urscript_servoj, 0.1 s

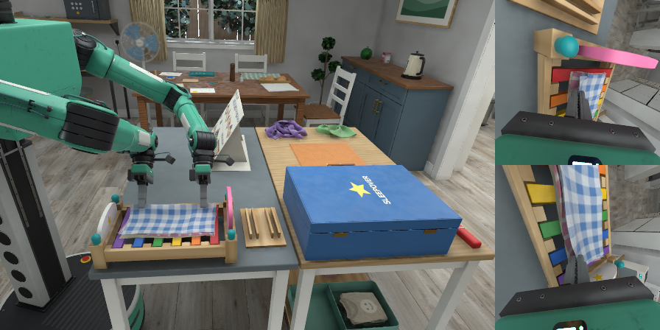R joints 81 0 -120 100 -107 102 -92, 440 -37 96, 21 -61 -77, 24 -73 64, 2. L joints 54 31 -75 90 -107 48 68, 624 22 95, 20 -60 -78, 24 -74 63, 2. Torso joints 723. Base. Camera 925 -773 688, -18 87 -47, 97 22 4
servoj([1.4199, -0.0057, -2.0950, 1.7411, -1.8711, 1.7879, -1.6046]) # right
rq_move(249) # right
servoj([0.9406, 0.5425, -1.3049, 1.5691, -1.8755, 0.8367, 1.1950]) # left
rq_move(249) # left
set_torso([0.723])
set_base([0.000, 0.000, 0.0000])

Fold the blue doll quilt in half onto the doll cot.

servoj([1.4175, -0.0126, -2.0979, 1.7338, -1.8696, 1.7932, -1.6045]) # right
rq_move(245) # right
servoj([0.9387, 0.5444, -1.3031, 1.5697, -1.8711, 0.8342, 1.1903]) # left
rq_move(243) # left
set_base([0.000, 0.000, 0.0001])
